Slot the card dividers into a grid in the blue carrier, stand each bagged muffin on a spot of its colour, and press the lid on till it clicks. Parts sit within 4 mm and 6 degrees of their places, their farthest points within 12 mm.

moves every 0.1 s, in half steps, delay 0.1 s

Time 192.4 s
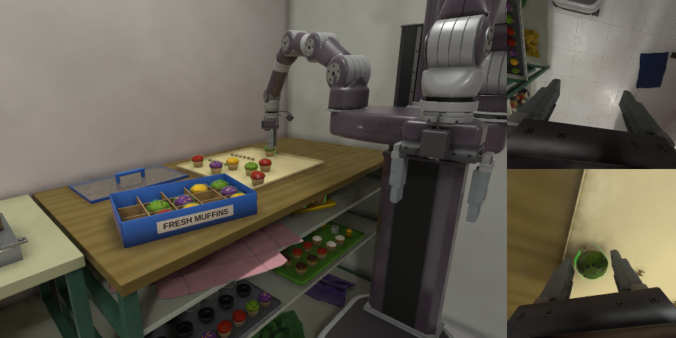C515 R520579602500600499473499404059e540471560 L564551358500600500571500430094e599442390

R501500498
hold
hold
R501498498502500501497
hold
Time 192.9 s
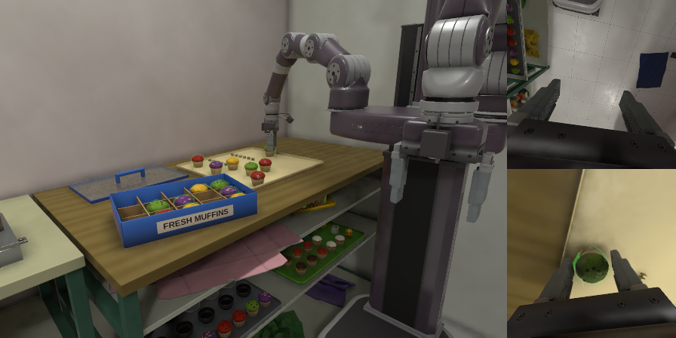C515 R520580602500600500473500404059e539472561 L564551358500600500571500430094e599442390

hold
R502498501500500500497
hold
R501498498500500500497
hold
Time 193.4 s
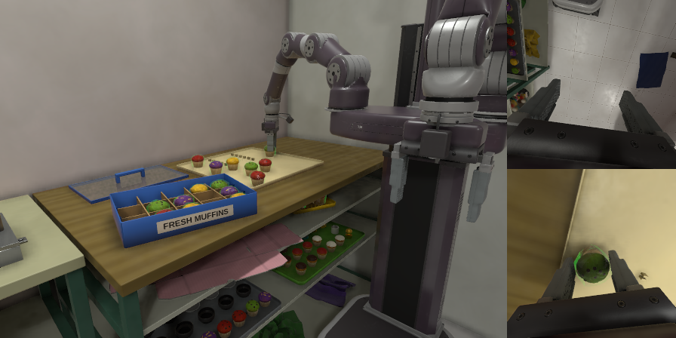C515 R520580602500600500473500404052e539472561 L564551358500600500571500430094e599442390

hold
R503496499500500500497
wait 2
R500498500
hold
R501486498
R501466498
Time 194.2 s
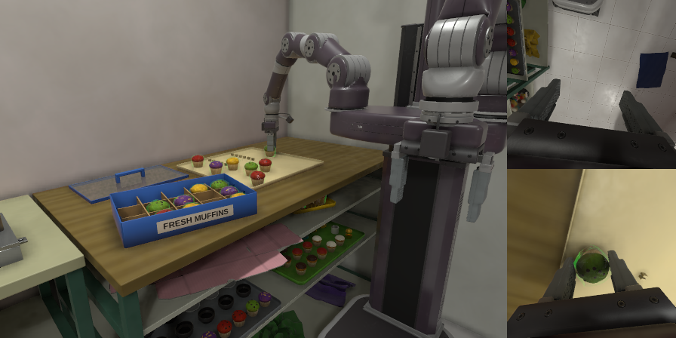C515 R520580602500600500473500404052e539471561 L564551358500600500571500430094e599442390

R501440498
R501420498
R489420479
R469436444
R452462410
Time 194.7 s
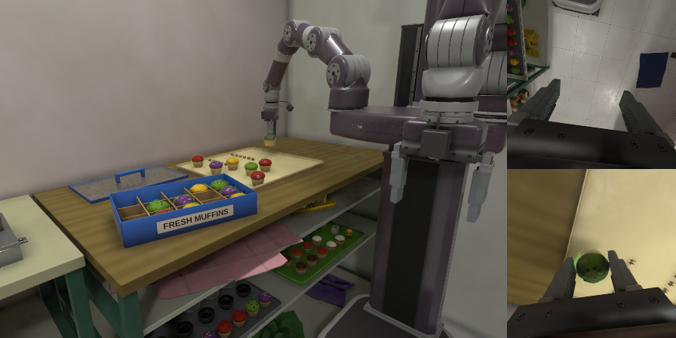C515 R519565601500600501473500404052e541460556 L565551358500600500571500430094e599442390

R439482388
R433494379
R432498377
R434498378
R432498377
